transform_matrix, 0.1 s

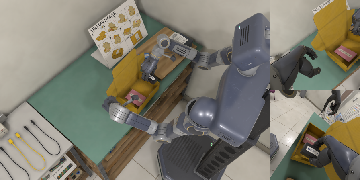R 465 -34 903, 0 -1 -100, 15 99 -1, 36, tips 15 20 124, 24 71 125, 6 72 125, -10 43 56, -22 42 51. L 474 267 962, 0 -21 -98, -96 26 -6, 36, tips 15 -21 124, 23 -72 125, 6 -72 125, -10 -40 66, -22 -40 59. Base. Camera 58 666 2039, 31 -43 -85, -81 -59 0
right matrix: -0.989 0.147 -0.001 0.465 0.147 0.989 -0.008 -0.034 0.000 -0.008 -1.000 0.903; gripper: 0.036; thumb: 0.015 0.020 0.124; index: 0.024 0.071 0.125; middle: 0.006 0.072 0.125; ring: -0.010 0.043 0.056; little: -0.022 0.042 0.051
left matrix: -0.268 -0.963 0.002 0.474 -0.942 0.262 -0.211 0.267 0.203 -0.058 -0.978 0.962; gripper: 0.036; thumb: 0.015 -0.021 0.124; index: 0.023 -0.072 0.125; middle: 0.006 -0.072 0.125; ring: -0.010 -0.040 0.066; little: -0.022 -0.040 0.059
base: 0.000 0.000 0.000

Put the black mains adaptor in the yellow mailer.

right matrix: -1.000 -0.001 0.000 0.470 -0.001 1.000 0.004 -0.003 0.000 0.004 -1.000 0.902; gripper: 0.021; thumb: 0.018 0.049 0.116; index: 0.022 0.057 0.121; middle: 0.006 0.058 0.120
left matrix: -0.269 -0.963 0.003 0.473 -0.942 0.262 -0.212 0.268 0.203 -0.060 -0.977 0.962; thumb: 0.015 -0.022 0.124; index: 0.023 -0.071 0.125
